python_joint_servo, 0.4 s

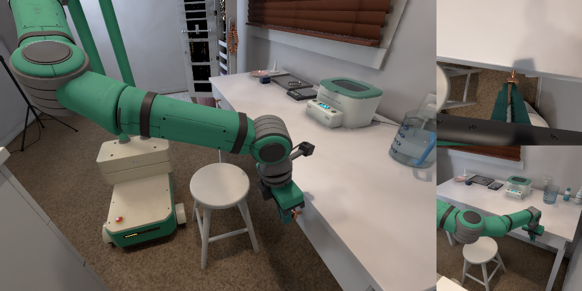R joints -9 67 -96 61 -103 59 -18, 582 520 29, 0 27 -96, 100 1 0, 7. Camera 869 281 505, -80 19 -57, 26 96 -5
arm.servo_j([-0.159, 1.165, -1.680, 1.072, -1.801, 1.026, -0.313])
arm.gripper.move(0.007)

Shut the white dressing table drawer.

arm.servo_j([-0.170, 1.165, -1.675, 1.060, -1.796, 1.022, -0.319])
arm.gripper.move(0.009)
